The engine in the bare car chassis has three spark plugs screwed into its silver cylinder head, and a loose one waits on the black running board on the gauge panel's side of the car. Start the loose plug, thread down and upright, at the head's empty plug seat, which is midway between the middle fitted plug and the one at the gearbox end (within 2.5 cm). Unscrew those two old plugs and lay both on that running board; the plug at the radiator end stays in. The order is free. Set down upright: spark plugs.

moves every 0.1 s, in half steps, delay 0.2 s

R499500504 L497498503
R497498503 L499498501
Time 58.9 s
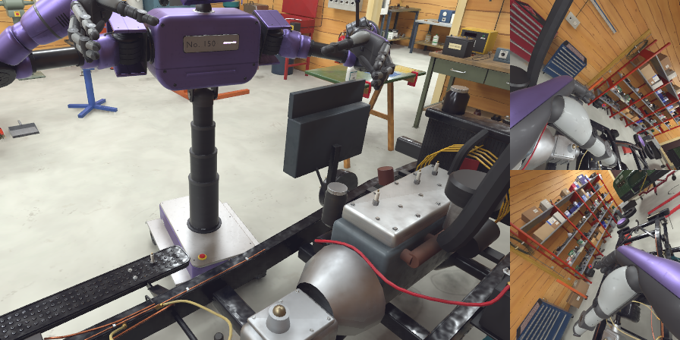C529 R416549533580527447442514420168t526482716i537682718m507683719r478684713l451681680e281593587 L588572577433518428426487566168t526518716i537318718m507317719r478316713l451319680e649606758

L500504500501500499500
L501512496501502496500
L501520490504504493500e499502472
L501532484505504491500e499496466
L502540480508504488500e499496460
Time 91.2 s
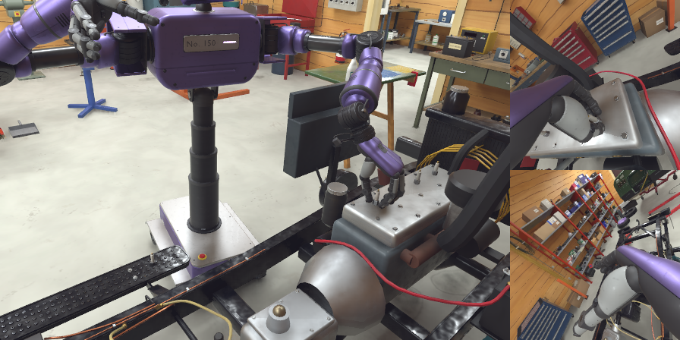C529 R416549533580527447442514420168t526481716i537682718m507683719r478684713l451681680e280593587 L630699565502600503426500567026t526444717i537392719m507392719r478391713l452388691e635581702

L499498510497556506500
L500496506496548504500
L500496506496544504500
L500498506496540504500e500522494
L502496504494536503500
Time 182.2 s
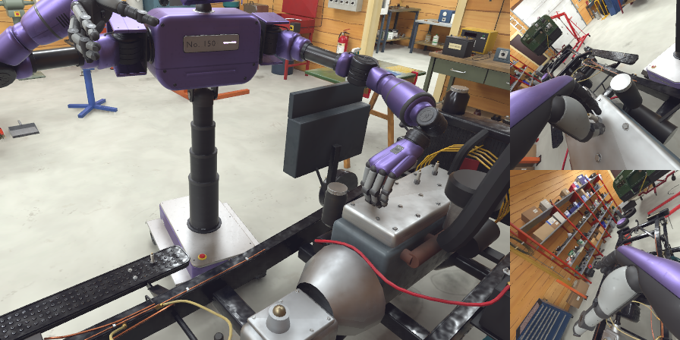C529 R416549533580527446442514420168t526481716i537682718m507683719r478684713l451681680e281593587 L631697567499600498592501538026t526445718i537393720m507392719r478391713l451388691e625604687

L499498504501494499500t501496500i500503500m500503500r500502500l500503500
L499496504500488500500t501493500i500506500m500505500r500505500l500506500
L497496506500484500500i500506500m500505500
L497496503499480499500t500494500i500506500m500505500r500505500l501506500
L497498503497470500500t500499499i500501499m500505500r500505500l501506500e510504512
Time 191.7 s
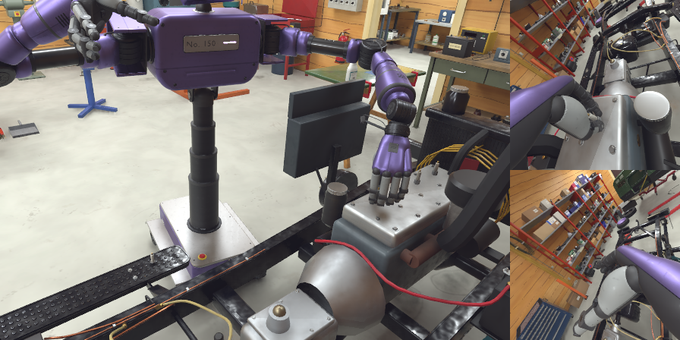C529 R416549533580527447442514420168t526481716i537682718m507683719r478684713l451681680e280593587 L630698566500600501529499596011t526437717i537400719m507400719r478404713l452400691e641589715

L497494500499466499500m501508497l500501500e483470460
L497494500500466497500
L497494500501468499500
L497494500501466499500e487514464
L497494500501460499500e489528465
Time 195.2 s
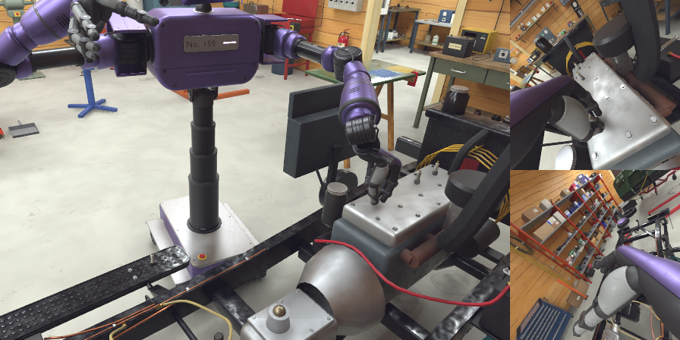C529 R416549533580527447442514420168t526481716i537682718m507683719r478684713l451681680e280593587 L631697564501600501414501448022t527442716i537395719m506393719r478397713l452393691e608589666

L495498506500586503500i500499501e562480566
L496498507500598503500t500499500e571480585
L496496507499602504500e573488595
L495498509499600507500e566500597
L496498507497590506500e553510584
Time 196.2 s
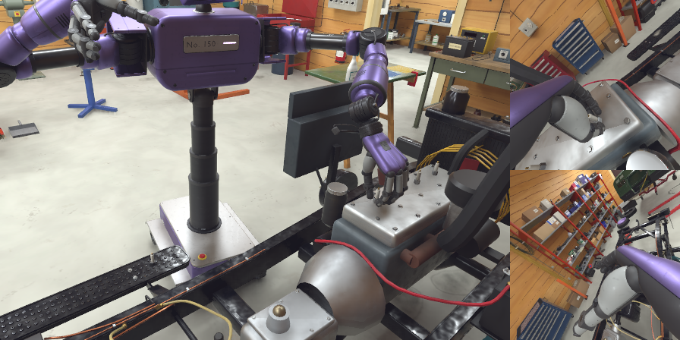C529 R416549533580527447442514420168t526481716i537682718m507683719r478684713l451681680e280593587 L630697565502600503449499586026t526444717i537392720m507392719r478391713l452388691e638579708

L502494504496540502500
L502496504496536502500
L502498504497532503500
L501496501497532503500
L500498503497534503500
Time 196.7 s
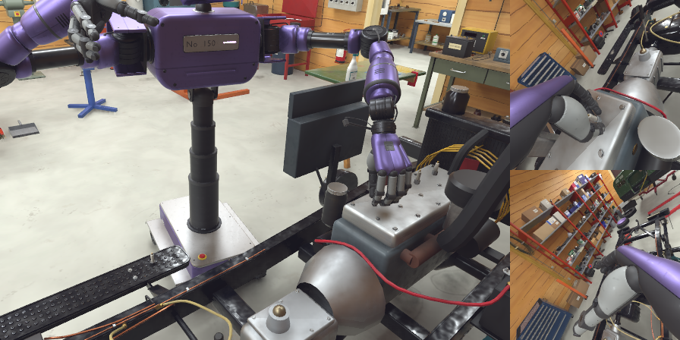C529 R416549533580527447442514420168t526481716i537682718m507683719r478684713l451681680e280593587 L629697566502600501496499600026t526444717i537392720m507392719r478391713l452388691e641580715

L502498504497534503500
L502500504499536504500
L502498504500538503500e484564461
Re521514481 L500500503501542501500
L500500503501546501500
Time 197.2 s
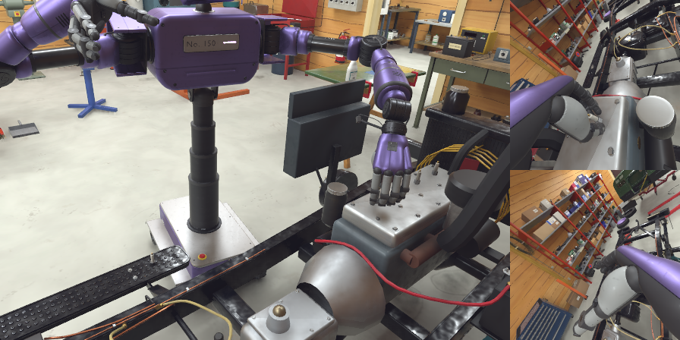C529 R416549533580527447442514420168t526481716i537682718m507683719r478684713l451681680e281593587 L630697566501600500532500595026t526444717i537392720m507392719r478391713l452388691e641591715

L497498503500552503500
L500500506501556501500
L499502504503558500500e432542379
L499502501503558500500
L496500504503548500500
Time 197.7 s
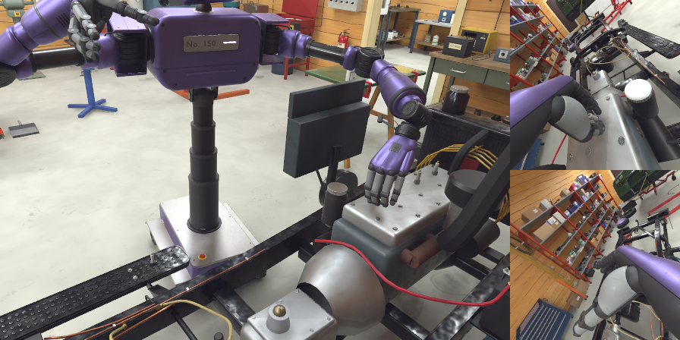C529 R416549533580527447442514420168t526481716i537682718m507683719r478684713l451681680e281593587 L631696567501600498573501568026t526444717i537392720m507392719r478391713l452388691e635602702

L495500506506534500500
L495500506506518497500
hold
hold
hold
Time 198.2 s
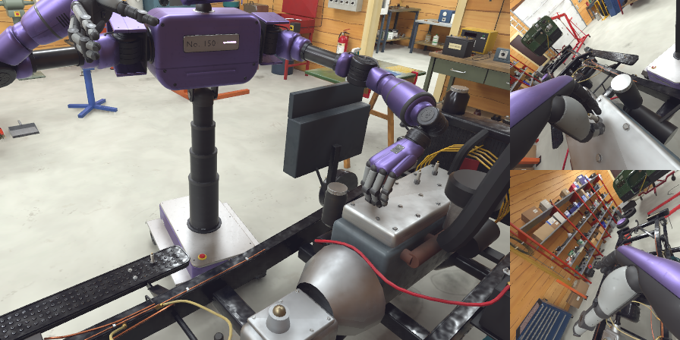C529 R416549533580527446442514420168t526481716i537682718m507683719r478684713l451681680e281593587 L631697566499600498592502539026t526444717i537392720m507392719r478391713l452388691e626605687

L499498504501494499500t500498500i500504500m500503500r500502500l500503500
L499498504500490500500t500496500i500506500m500505500r500505500l500505500
L499498504500486500500t500496500i500506500m500505500l500505500
L499496504500480500500t500496500i500507499m500505500r500505500l500506500e493504490
L497496503500470500500t500496500i500501499m500505500r500505500l500505500
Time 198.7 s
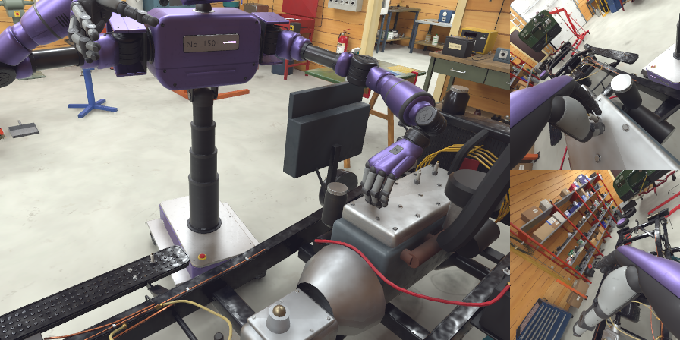C529 R416549532580527447442514420168t526481716i537682718m507683719r478684713l451681680e280593587 L631697567501600500590499544019t526441717i537396720m507395719r478394713l452391691e627604690

L499496501497458500500t500501500m500505500r500505500l500506500
L497494503496448502500m500505500r500505500l500506500
L497494503496442502500t501495498i500503499m500501499r500505500l500504500e527490553
L497494503494442500500t501485496i499507498m500503497
L497494503494446500500t502478494i499511497m500505497
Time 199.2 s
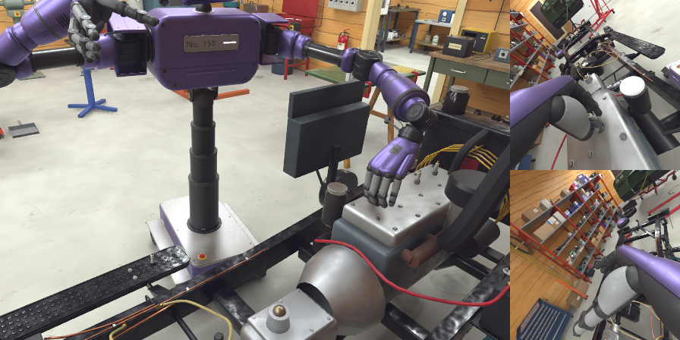C529 R416549532580527447442514420168t526481716i537682718m507683719r478684713l451681680e280593587 L630697566502600502572497570016t526441718i537398719m507400720r478401713l451399691e635600702

L497494503493452502500t502478493i499511497m500506497e509480517
L499494501494458503500
L497494500496462502500m501507497
L496494499499464499500t503480494i499511496
L497494500500466497500e486466468
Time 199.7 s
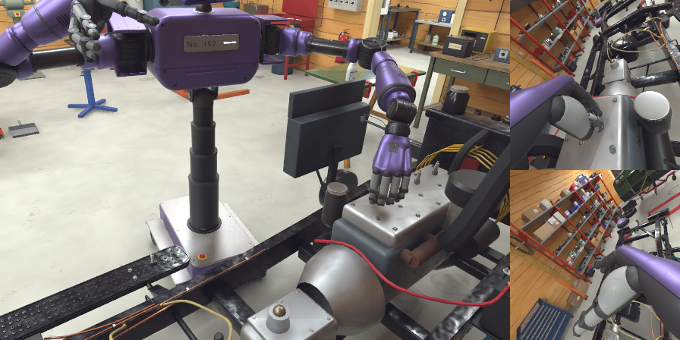C529 R416549533580527447442514420168t526481716i537682718m507683719r478684713l451681680e281593587 L630697566500600501525499597011t526437717i537400719m507400719r478405713l452401691e642587716

L497494500500466497500
L497494500500468497500
L497494500501466499500
L496496499501464499500e484506461
L496496499501460499500e487524464
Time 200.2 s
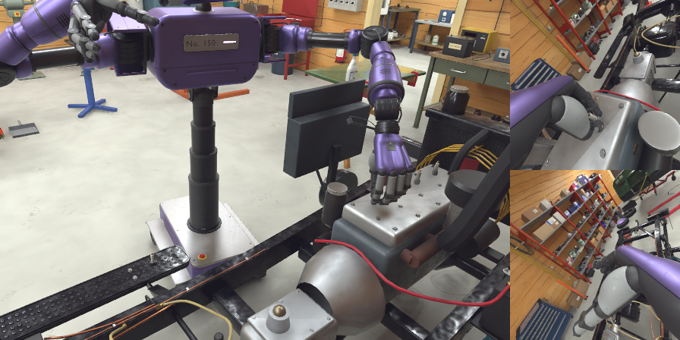C529 R416549533580527447442514420168t526481716i537682718m507683719r478684713l451681680e280593587 L630697566500600500491500600011t525437717i537400719m507400719r478405713l452401691e640576714

L496496499501456499500e489542462
L497496497501450499500
L499496499501442499500
L498494496503432497500
L500496494504422498500
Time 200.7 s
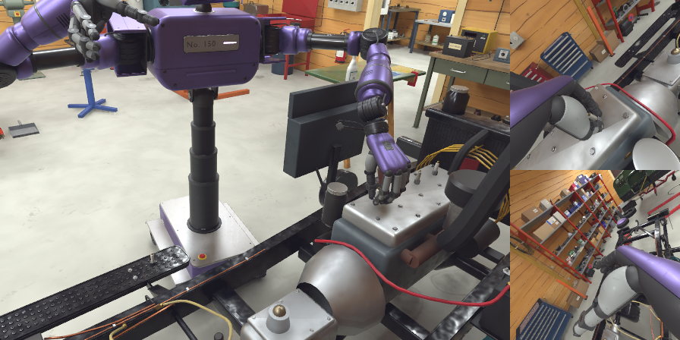C529 R416549533580527447442514420168t526481716i537682718m507683719r478684713l451681680e281593586 L630697566499600500454500589011t525437717i537401719m507400719r478405713l452401691e640580712

L501496496504412498500e433520378
L501494496506406497500
L503496494506402497500e403532358
L503496497506404497500t505478493
L501494499506410497500e389544370
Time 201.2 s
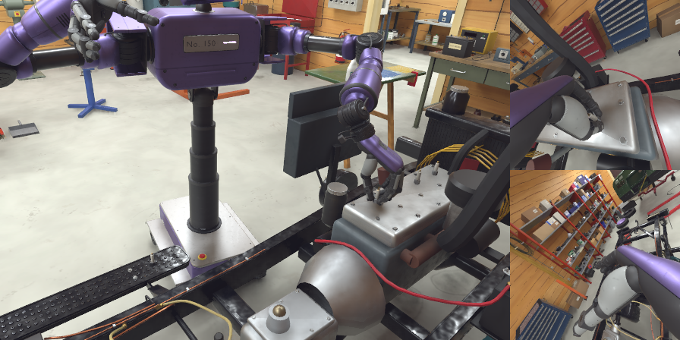C529 R416549533580527446442514420168t526481716i537682718m507683719r478684713l451681680e281593586 L630697565498600498405499531011t525438717i537401719m507400719r478405713l452401691e629583692

L501496499507418498500e384542381
L501496501506428497500
L501494501504438496500
L502494504503446497500
L499492507501454499500
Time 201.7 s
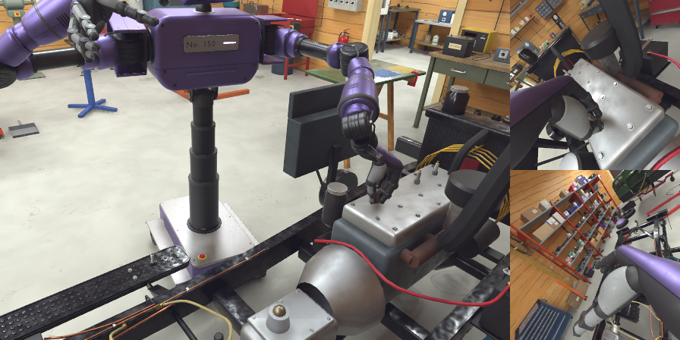C529 R415549532580527446441514420168t526481716i537682718m507683719r478684713l451681680e282593586 L631697564498600500417499445010t525437717i536402718m507399720r478405713l452401691e604592663

L497488509501464499500
L497488509500476497500
hold
hold
L497488509
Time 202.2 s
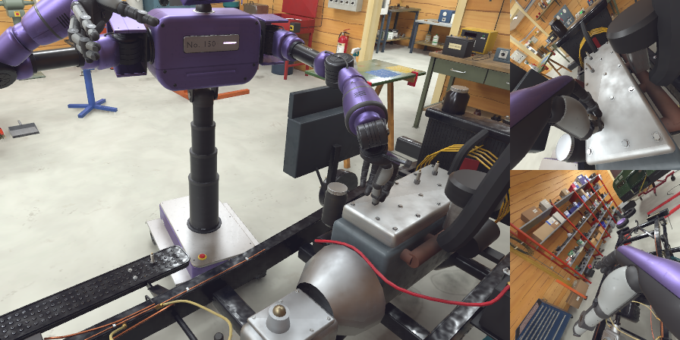C529 R416549532580527446442514420168t526481716i537682718m507683719r478684713l451681680e281593586 L631697564499600500441500419010t526436717i536402719m507398720r478405713l452401691e592598655

hold
L497490509501504501500t502490497i500505498m500505498
L499494507501510501500t501500500i500500501m500501500
L497496506500518500500t500501500i500498500m500498500r500498500l500498500e477508484
L499496504500528500500t500503500i500497500m500497500r500497500l500497500
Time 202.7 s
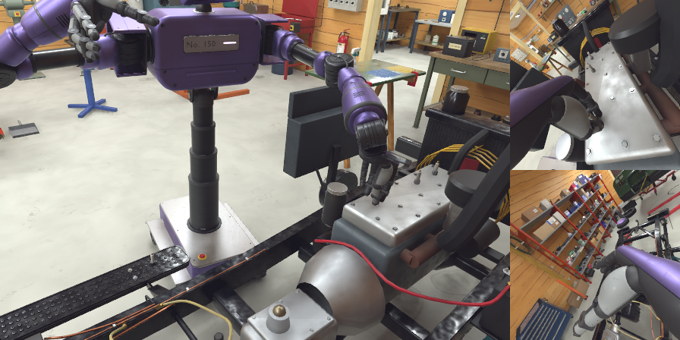C529 R416549532580527447442514420168t526481716i537682718m507683719r478684713l451681680e281593587 L631697564500600500440500420010t526436717i537401719m507398720r478405713l452401691e593597655

L497498503500540503500t500503499i500496499m500496499r500495500l500495500
L496498504500552503500t500505500i500495500m500494500r500490500l500491500
L496498504500560503500i500495500m500496499r500490500l500489500e541482532
L493498504500566503500i500496501
L493496504500574503500r500497500
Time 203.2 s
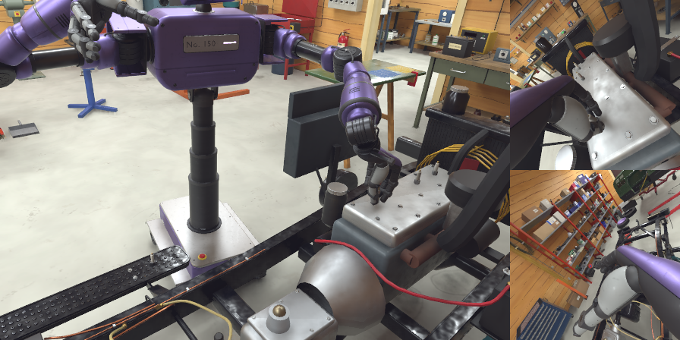C529 R416549532580527447442514420168t526481716i537682718m507683719r478684713l451681680e280593587 L632697564501600500418501443019t527441717i537397718m507394720r478399713l452396691e604591663

L495498506502586504500e562482566
L496498507502598504500t500501500e568482580
L496496507499602504500m500501500e573490592
L495494509497600506500e567502598
L496496510497590506500e554512586
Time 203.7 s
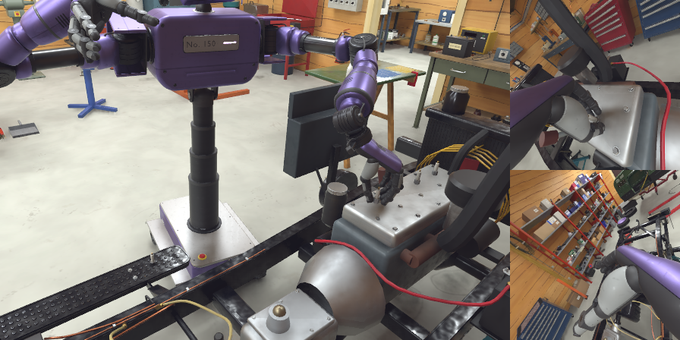C529 R416549532581527447442514419168t526481716i537682718m507683719r478684713l451681680e280593587 L630697564502600502404501528025t527443717i537393719m507391719r478391713l452387691e627579689

L499496507496580504500e541516571
L499496507496570504500
L500496508496562504500e517508535
L502496507496554504500e508504518
L503494503496546504500
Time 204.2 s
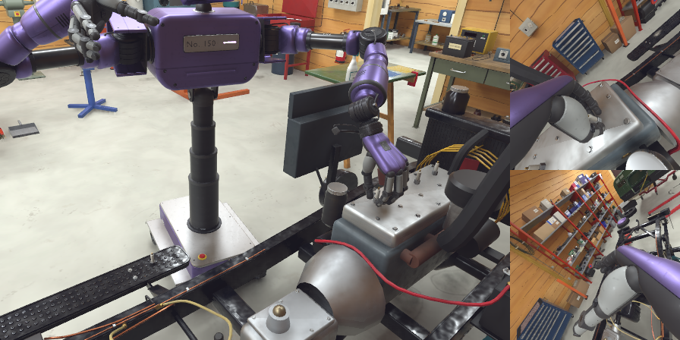C529 R416549533580527447442514420168t526481716i537682718m507683719r478684713l451681680e280593587 L629697565502600503448499586025t527444717i537393719m507392719r478391713l452387691e638578707

L502496504496540504500e501522499
L503494503494536503500
L504492504496534502500
L502496504499532501500
L502500504499532501500
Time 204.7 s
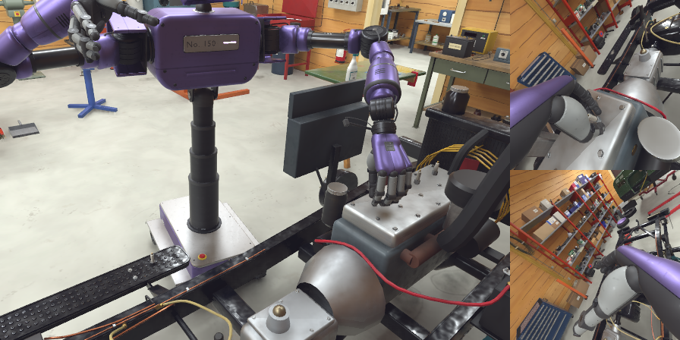C529 R416549533580527447442514420168t526481716i537682718m507683719r478684713l451681680e281593587 L629697566501600501496499600025t527444717i537393719m507392719r478391713l452387691e641579715

L502500504499534501500
L500498506499536504500
L499496504500540503500
L500498503500544503500e477560446
L500500503500546503500
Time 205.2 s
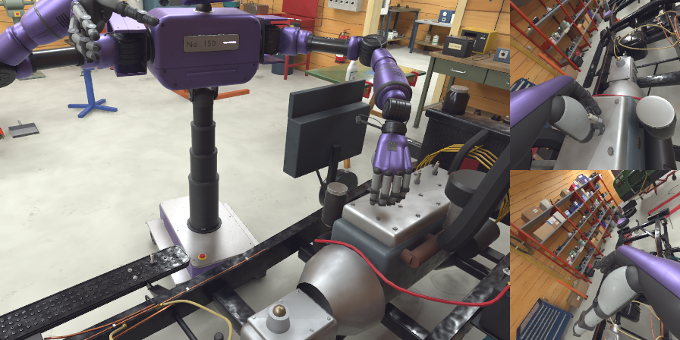C529 R416549533580527447442514420168t526481716i537682718m507683719r478684713l451681680e281593587 L630696566501600500531500595025t527444717i537393719m507392719r478391713l452387691e641591715

L500500503501552501500
L499500504501556501500
L499500504503558500500
L499500504503558500500e417530363
L496500504506548500500
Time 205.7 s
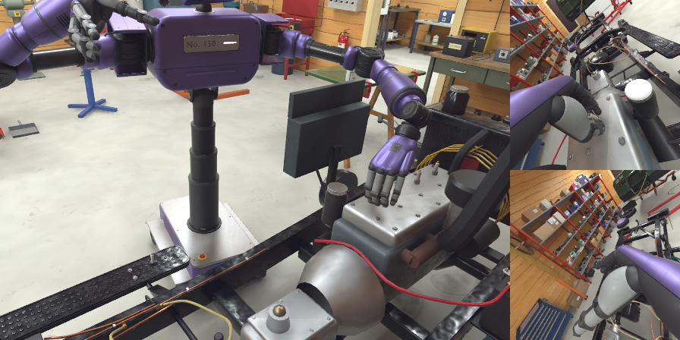C529 R416549533580527446442514420168t526481716i537682718m507683719r478684713l451681680e281593586 L631696566500600498573501568025t527444717i537393719m507392719r478391713l452387691e635602702

L496498504506534497500
L495498506506518497500
hold
hold
hold
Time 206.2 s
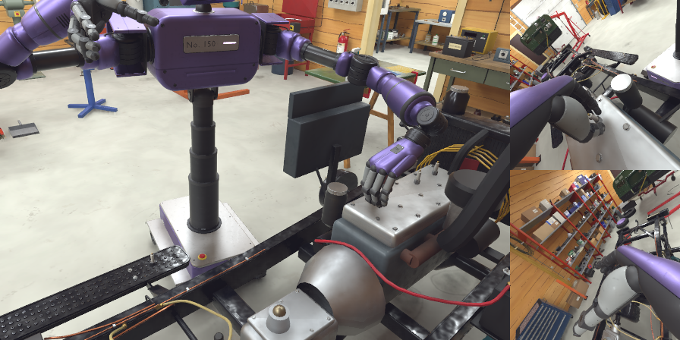C529 R416549532580527447442514420168t526481716i537682718m507683719r478684713l451681680e281594586 L631696566499600499592501539025t527444717i537393719m507392719r478391713l452387691e625604687

L499498504501494499500t500499500i500503500m500502500r500502500l500503500
L499496504500490500500t500497500i500505500m500504500r500505500l500506500
L499496504500486500500i500505500m500505500
L499496504499480499500t500497500i500505500m500505500r500505500l500506500
L497498503499470499500t500497501i500501500m500505500r500505500l500506500
